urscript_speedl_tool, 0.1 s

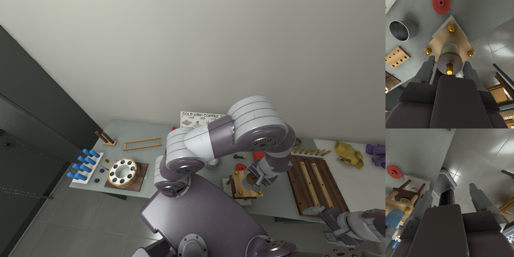R 504 656 -7, -1 100 0, 48 0 -88, 92. L 284 645 170, 0 100 0, 63 0 -78, 71. Base. Head 39 54. Camera 972, 0 81 58, 100 0 0

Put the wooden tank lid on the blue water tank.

speedl(in_tool([0.003, -0.001, 0.001, 0.00, 0.00, 0.00]), a=5) # right
rq_move(5) # right
speedl(in_tool([-0.001, -0.016, -0.116, 0.00, 0.00, -0.20]), a=5) # left
rq_move(63) # left
set_base([0.000, 0.000, 0.00])
set_head([0.00, 0.00])
